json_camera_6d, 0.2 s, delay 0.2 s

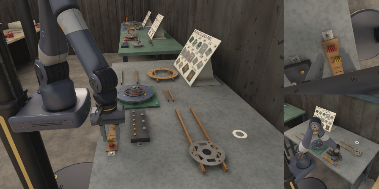R -111 154 696, 3 89 46, -100 7 -6, 35. Base. Camera 498, -3 -89 -46
{"arm": {"position": [-0.111, 0.154, 0.696], "rotation": [0.081, 0.460, -0.884, -0.996, 0.066, -0.056], "gripper": 0.035}, "base": [0.000, 0.000, 0.000]}

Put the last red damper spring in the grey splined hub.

{"arm": {"position": [-0.111, 0.166, 0.704], "rotation": [0.080, 0.460, -0.884, -0.996, 0.066, -0.056], "gripper": 0.035}, "base": [0.000, 0.000, 0.000]}
